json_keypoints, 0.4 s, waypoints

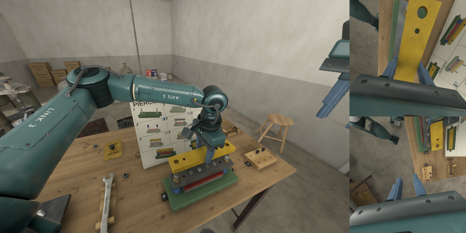R 366 -231 359, 0 0 -100, 82 57 0, 29. L 418 -12 140, 0 -1 -100, 82 57 0, 50. Base. Camera 118 21 473, 83 20 -53, 23 -97 0
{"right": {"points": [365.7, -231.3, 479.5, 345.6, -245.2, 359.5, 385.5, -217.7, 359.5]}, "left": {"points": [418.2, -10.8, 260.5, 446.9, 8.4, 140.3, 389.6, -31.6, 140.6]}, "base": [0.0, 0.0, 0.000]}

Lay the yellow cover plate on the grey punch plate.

{"right": {"points": [364.6, -231.1, 479.7, 344.7, -245.1, 359.7, 384.6, -217.5, 359.7]}, "left": {"points": [393.1, -16.4, 257.5, 417.7, -0.1, 137.4, 368.4, -34.4, 137.7]}}
